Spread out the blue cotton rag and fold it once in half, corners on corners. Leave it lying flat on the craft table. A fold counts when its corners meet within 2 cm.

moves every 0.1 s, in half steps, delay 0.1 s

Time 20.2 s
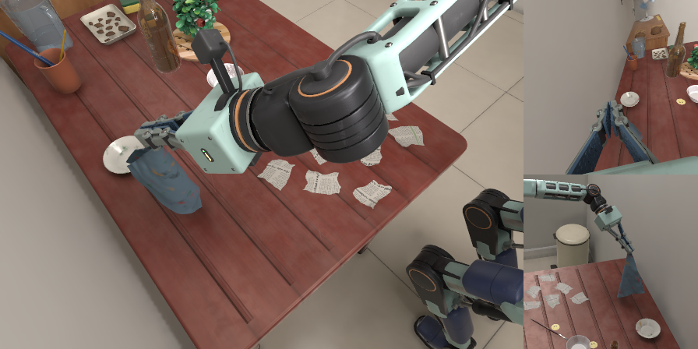C558 R464597320423554535544505589002e584542350

R609694444495500468500e474546502
R616684439493500469500e471552498
R613654443492500471500e475548494
R609628446490502475500e479542493
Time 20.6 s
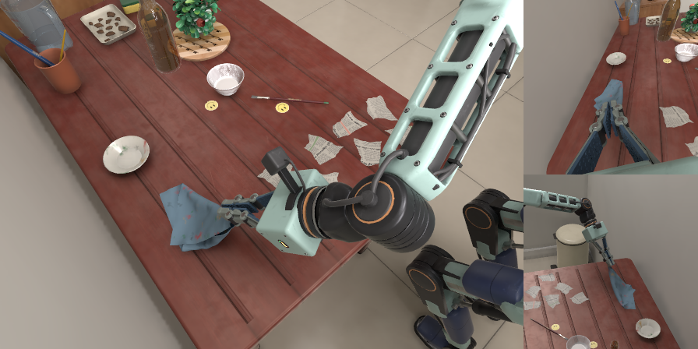C558 R485632309435568534544498590002e580550350

R588580455493502483500e485528492
R564542467496500488518e491514493
R538518480497500492500
hold
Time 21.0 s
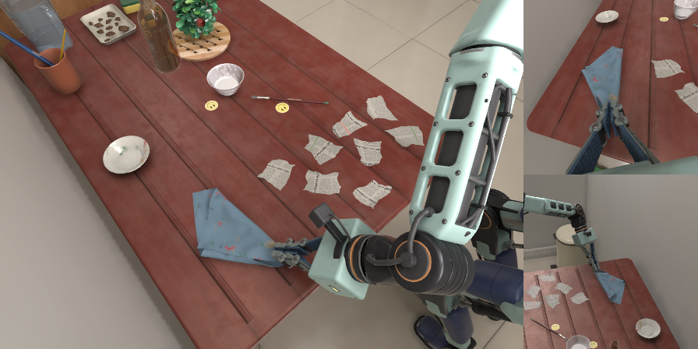C558 R505652300445577531544496590004e577556348

R500500500
R500496500500500498510
R506472497
R508446499500498502540
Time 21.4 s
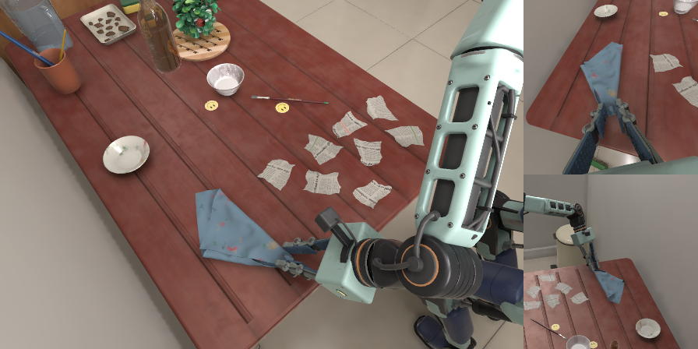C558 R507652299446579530544496590030e578554348

R492428515502492512539e532456524
R471422538505484521540e544456542
R455426555506476527540e552462555
R446434560509472531540e553472561
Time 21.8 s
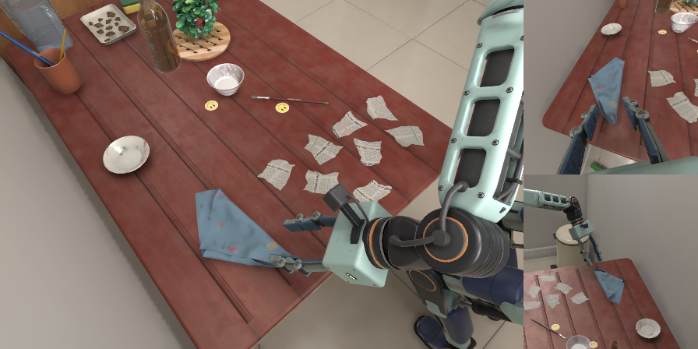C558 R505638302438573528539498592061e583547353

R451450554506476527540
R463464540505484520540
R482482519504492512535
R495494507
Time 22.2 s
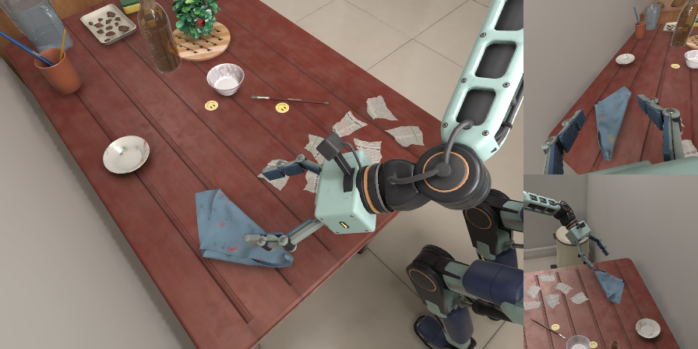C558 R494626314420557519522499598125e593542365

hold
R500500500500500500500
hold
R496502503500502500479
R479512507500516500500
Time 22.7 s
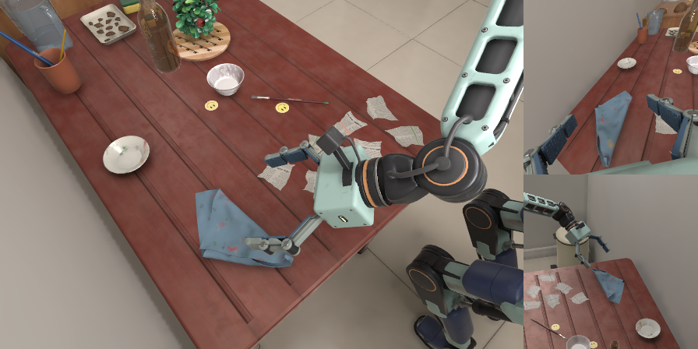C558 R494625314419556518521499598138e593542365

R461524510502532500460
R447534510502542500460e426554434
R443538514504548499460e422568422
R440542517504552499460e426574410
